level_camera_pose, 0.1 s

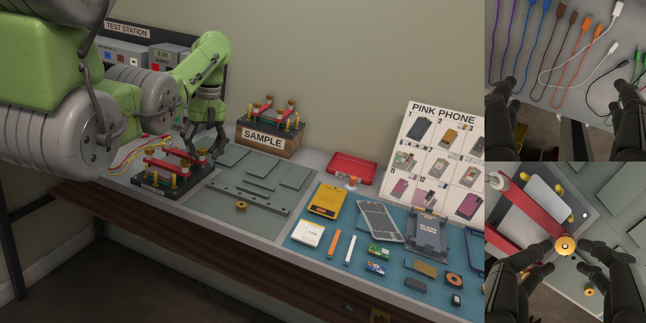R -51 416 822, 0 100 0, 95 0 32, 32, tips 18 -24 146, 18 24 147, -18 24 146, -18 -24 147. L -529 352 1074, 0 100 0, 100 0 -5, 126, tips 18 74 147, 18 -74 147, -18 -74 147, -18 74 147. Base. Camera 498, 5 46 88, 99 -11 0
R487604455500600500595500532032t500500500i500500500m500500500r500500500 L368588518500600500600500495126t500500500i500500500m500500500r500500500 B500500500

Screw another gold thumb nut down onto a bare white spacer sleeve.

R487604456499600500595501530024t500504500i500494500m500495500r500505500
